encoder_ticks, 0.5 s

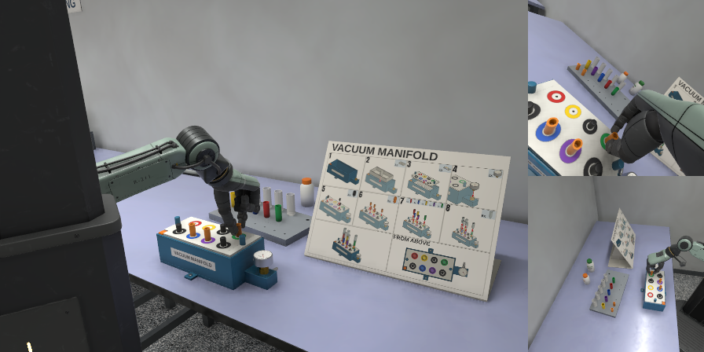R joints 84 -10 111 20 -65 -32, 208 -405 117, 3 -5 -100, 58 -81 6, 5, tips 20 39 149, 22 72 150, 8 54 75, -14 52 67. Torso joints 806. Base. Camera -722 -107 545, 88 -35 -31, -39 -92 -6
3000,1931,3308,2279,1306,1682,5,20,39,149,22,72,150,8,54,75,-14,52,67,806,0,0,2048

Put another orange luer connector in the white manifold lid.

2976,1946,3365,2254,1245,1731,15,20,32,149,21,79,150,8,53,86,-14,50,79,806,0,0,2048
